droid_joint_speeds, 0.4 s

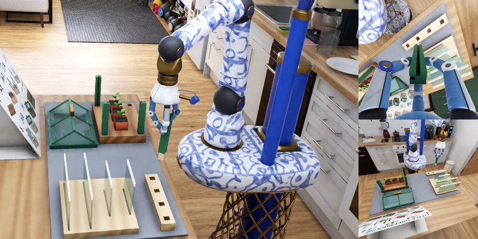R joints -33 0 2 109 0 70 8, 353 206 1147, 1 1 -100, 89 45 1, 10, tips 0 -19 146, 16 10 146, -1 1 144. Torso joints 576. Base. Camera 708 1489 1873, -27 -85 -46, -96 24 12

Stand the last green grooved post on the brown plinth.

[0.36, -0.39, -0.30, 0.27, -0.04, 0.12, 0.39, 1.00, 0.000, 0.000, 0.000, 0.000, 0.000, 0.000, 0.000, 0.000, 0.000, 0.000, 0.000, 0.000, 0.000]
